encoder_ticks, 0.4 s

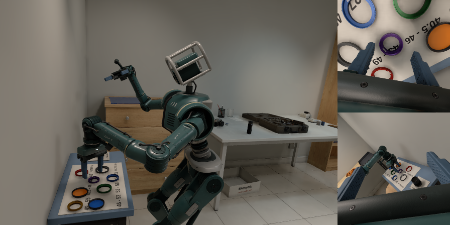R joints 58 57 -6 107 -62 70 6, 436 -227 401, 42 90 -14, 81 -44 -39, 110. L joints 69 49 -60 93 77 -105 -6, 494 286 45, 0 0 -100, 71 71 0, 65. Torso joints 328. Base. Camera 369 1180 524, -19 -95 -23, -98 18 7
2706,2695,1983,3266,1340,2850,2121,110,2832,2608,1371,3109,2922,857,1976,65,328,0,0,2048

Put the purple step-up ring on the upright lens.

2706,2695,1983,3266,1340,2850,2122,110,2797,2608,1360,3117,2904,889,1983,65,328,0,0,2048
